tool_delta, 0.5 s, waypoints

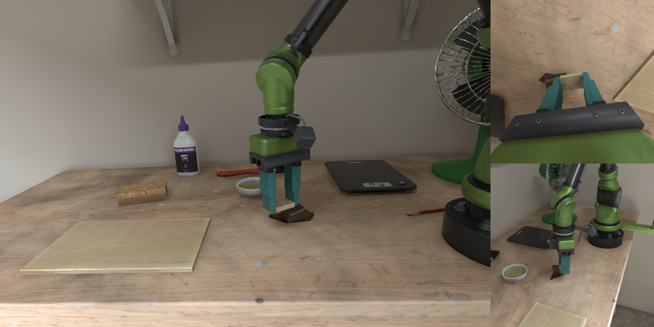R 51 226 508, 0 100 0, -87 -1 -49, 39. Camera 284, -2 29 96, 100 6 0

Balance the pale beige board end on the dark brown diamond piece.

R478459499501500492490
